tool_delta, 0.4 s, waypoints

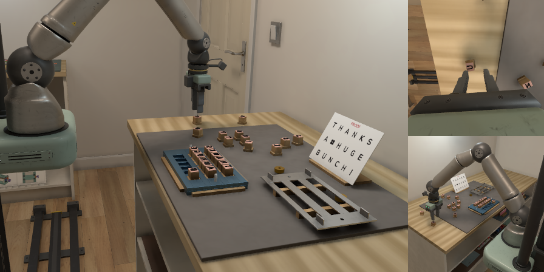R -12 347 1378, 1 100 0, 41 0 -91, 34. Base. Camera 411, 1 31 95, 100 -3 0

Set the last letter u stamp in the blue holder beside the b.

R507485501500499494500 B500500500
